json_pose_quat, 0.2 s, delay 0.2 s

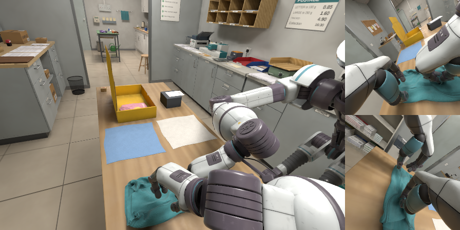R 871 8 45, -1 -17 -99, 96 -28 4, 0, tips 21 55 150, 25 72 154, 6 69 153. L 993 36 91, 6 -16 -98, -33 93 -18, 31, tips 21 -32 153, 30 -84 155, 6 -84 155. Base. Camera 1118 276 525, -37 -77 -52, -92 39 7
{"right": {"position": [0.871, 0.008, 0.045], "rotation": [0.067, 0.797, 0.597, -0.054], "gripper": 0.000, "thumb": [0.021, 0.055, 0.150], "index": [0.025, 0.072, 0.154], "middle": [0.006, 0.069, 0.153]}, "left": {"position": [0.993, 0.036, 0.091], "rotation": [0.017, -0.171, 0.981, -0.086], "gripper": 0.031, "thumb": [0.021, -0.032, 0.153], "index": [0.030, -0.084, 0.155], "middle": [0.006, -0.084, 0.155]}, "base": [0.000, 0.000, 0.000]}

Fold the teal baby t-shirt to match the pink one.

{"right": {"position": [0.878, 0.006, 0.037], "rotation": [0.068, 0.797, 0.597, -0.053], "thumb": [0.026, 0.082, 0.136], "index": [0.029, 0.047, 0.144], "middle": [0.007, 0.059, 0.149]}, "left": {"position": [0.994, 0.037, 0.092], "rotation": [0.017, -0.170, 0.982, -0.086]}}
